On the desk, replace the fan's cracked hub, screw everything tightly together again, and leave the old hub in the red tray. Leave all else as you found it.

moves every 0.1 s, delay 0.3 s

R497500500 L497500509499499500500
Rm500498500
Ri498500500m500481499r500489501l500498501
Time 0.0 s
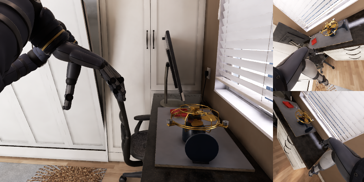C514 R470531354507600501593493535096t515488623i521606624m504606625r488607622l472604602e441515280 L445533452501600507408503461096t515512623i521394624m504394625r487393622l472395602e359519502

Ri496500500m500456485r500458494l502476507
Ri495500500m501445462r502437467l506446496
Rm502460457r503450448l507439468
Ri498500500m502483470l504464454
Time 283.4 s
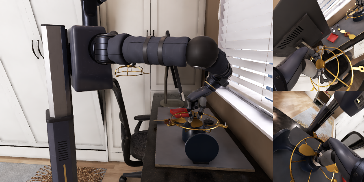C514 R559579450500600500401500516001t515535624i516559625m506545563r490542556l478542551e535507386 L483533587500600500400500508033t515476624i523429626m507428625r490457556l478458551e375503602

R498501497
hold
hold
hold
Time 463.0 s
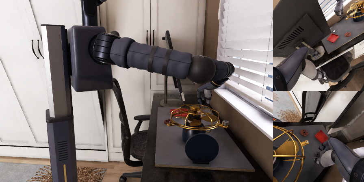C514 R580577486500600500452500588008t515531624i515564625m507544563r490542556l478542551e540520402 L484533588500600500400500509056t515489625i524418625m506418625r490460566l478461559e377503603

R471469481499473500500e508488518
R471474479499472501500e508489518
R471480478500470501500
R471489477500470500500
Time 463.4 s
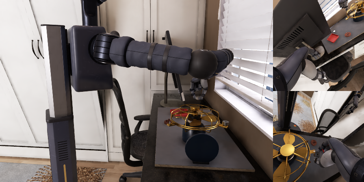C514 R568561476501600501419500558008t515531624i515564625m507544563r490542556l478542551e540513397 L484533588500600500400500509056t515489625i524418625m506418625r490460566l478461559e377503603

R471496476499470500500
R470499476499469501500e506497513
R470500476499469501500e506486511
R470501475499469500500e505480508
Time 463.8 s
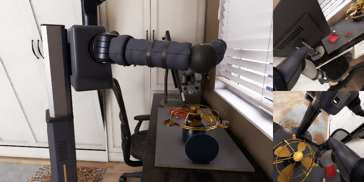C514 R557553468501600501403500523008t515531624i515564625m507544563r490542556l478542551e539511394 L484533588500600500400500509056t515489625i524418625m506418625r490460566l478461559e377503603

R470502475499469500500e504478508 Le526500513
R471509476500470500500e504482509
R473517478500472500500e504491508
R478526482499477501500e506501510
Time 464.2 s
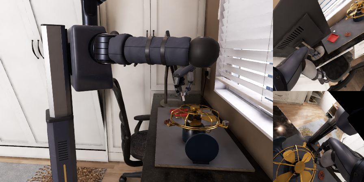C514 R545553457500600500403500476008t515531624i515564625m507544563r490542556l478542551e537505390 L484533588500600500400500509056t515489625i524418625m506418625r490460566l478461559e377503603

R483532486499483501500
R487530490500488500500
R490525493500491500500
R493517495500494500500
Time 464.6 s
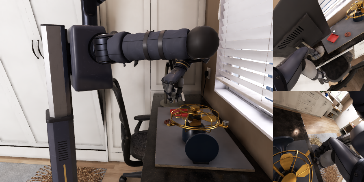C514 R534560448500600500421500439008t515531624i515564625m507544563r490542556l478542551e535500387 L484533588500600500400500509056t515489625i524418625m506418625r490460566l478461559e377503603

R495510497500497500500
R497505499
hold
hold
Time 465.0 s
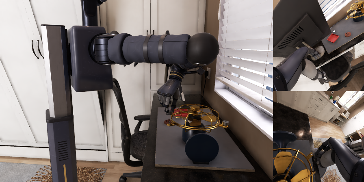C514 R530571444500600500431500428008t515531624i515564625m507544563r490542556l478542551e535505387 L484533588500600500400500509056t515489625i524418625m506418625r490460566l478461559e377503603

hold
R498500499
hold
hold
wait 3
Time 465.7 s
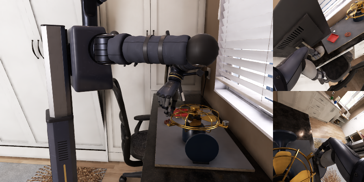C514 R530572444500600500431500428008t515531624i515564625m507544563r490542556l478542551e535505387 L484533588500600500400500509056t515489625i524418625m506418625r490460566l478461559e377503603

R498506496
R498511494
R498512494
R498511497
R499507499
R499503500
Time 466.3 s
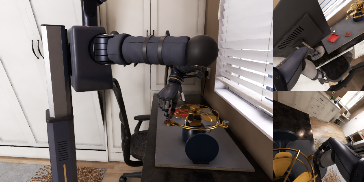C514 R530575443500600500431500428008t515531624i515564625m507544563r490542556l478542551e535506386 L484533588500600500400500509056t515489625i524418625m506418625r490460566l478461559e377504603

R498502500
hold
hold
R498502499
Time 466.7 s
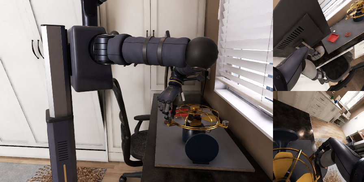C514 R530577442500600500431500428008t515531624i515564625m507544563r490542556l478542551e534507386 L484533588500600500400500509056t515489625i524418625m506418625r490460566l478461559e377503603

R498502498
R499502498
hold
R499501500
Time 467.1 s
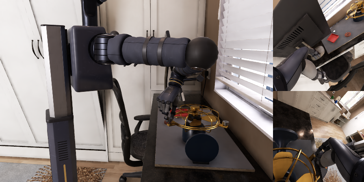C514 R530577442500600501431500428008t515531624i515564625m507544563r490542556l478542551e534507385 L484533588500600500400500509056t515489625i524418625m506418625r490460566l478461559e377504603

R499501501
R498502501
hold
R497501499
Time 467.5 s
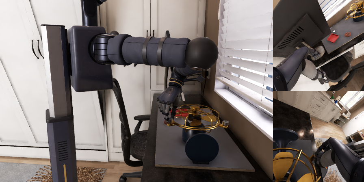C514 R530578442500600500431500428008t515531624i515564625m507544563r490542556l478542551e534508386 L484533588500600500400500509056t515489625i524418625m506418625r490460566l478461559e377503603

R498501499
hold
R499501499
hold
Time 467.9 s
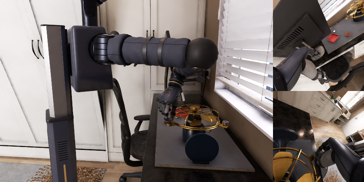C514 R530578442500600500431500428008t515531624i515564625m507544563r490542556l478542551e535508386 L484533588500600500400500509056t515489625i524418625m506418625r490460566l478461559e377503603

hold
hold
hold
R498501499
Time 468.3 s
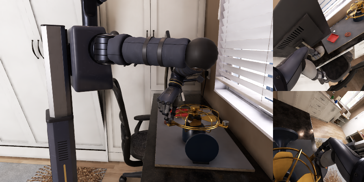C514 R530578442500600500431500428008t515531624i515564625m507544563r490542556l478542551e534508386 L484533588500600500400500509056t515489625i524418625m506418625r490460566l478461559e377503603

R498502499
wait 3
R498502500t502516495i503485495r500501500
R498504500499501500500t502518494i503482494
R498503499499510500500t502519494m500501500
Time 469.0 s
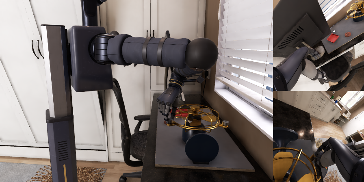C514 R530579442500600500431500428008t515531624i515564625m507544563r490542556l478542551e534508386 L484533588500600500400500509056t515489625i524418625m506418625r490460566l478461559e377503603

R498502499500522499500e502501504
R498502499500535499500
R498502499500545500500
R498502499501549500500e489500485
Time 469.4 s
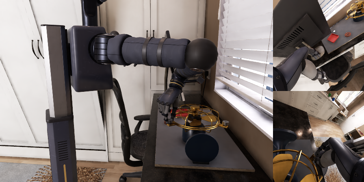C514 R530579442500600500420500439008t515531624i515564625m507545563r490543556l478542551e533508384 L484533588500600500400500509056t515489625i524418625m506418625r490460566l478461559e377503603

R498502499501550500500
R498502499500551500500
R497502499500551500500
R497502499500551500500
